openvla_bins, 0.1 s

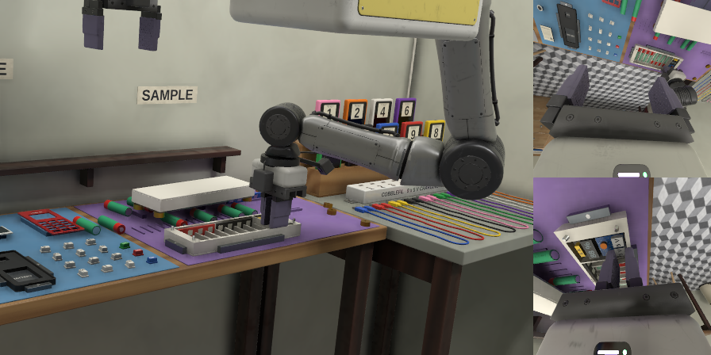R 15 75 1346, -9 97 22, 67 22 -71, 13. L -230 -216 1183, -9 97 22, 68 -10 73, 94. Base. Camera 405, 9 -97 -22

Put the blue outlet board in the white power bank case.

128 128 128 128 128 128 75 128 128 128 128 128 128 255 128 128 128
